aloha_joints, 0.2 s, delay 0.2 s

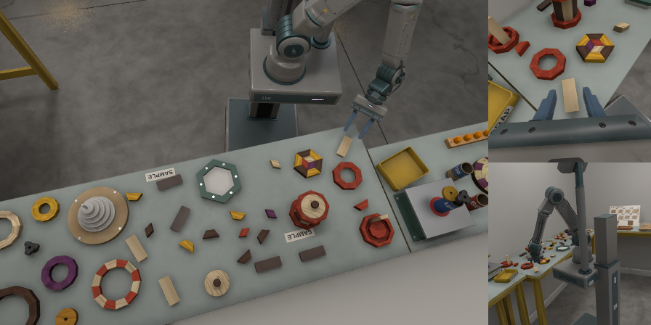R joints -89 27 -26 137 -58 39 -30, 333 232 85, 60 -35 -72, -53 -85 -4, 46. Torso joints 545. Base. Camera 856 -223 1097, -37 6 -93, 0 100 6
[-1.556, 0.468, -0.461, 2.390, -1.013, 0.675, -0.517, 0.42, 0.545, 0.000, 0.000, 0.000]

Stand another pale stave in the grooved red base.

[-1.619, 0.591, -0.434, 2.383, -1.075, 0.671, -0.394, 0.42, 0.544, 0.000, 0.000, 0.000]
